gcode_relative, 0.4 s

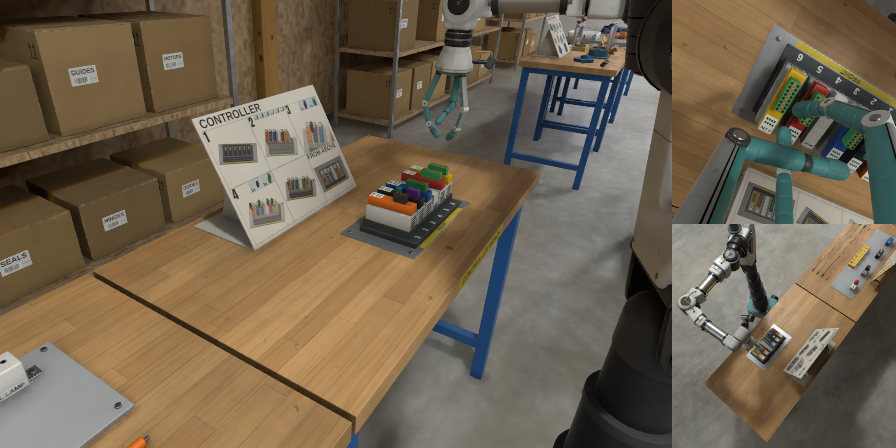R 289 -644 1051, 1 1 -100, 35 94 2, 44, tips 0 53 154, 14 8 200, -14 8 200. Base. Camera 288 504 1398, 20 -86 -48, -97 -24 2

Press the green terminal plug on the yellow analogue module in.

G91 G1 X-4.9 Y2.4 Z38.6 A11.6 B-8.1 C-0.9 S43.8
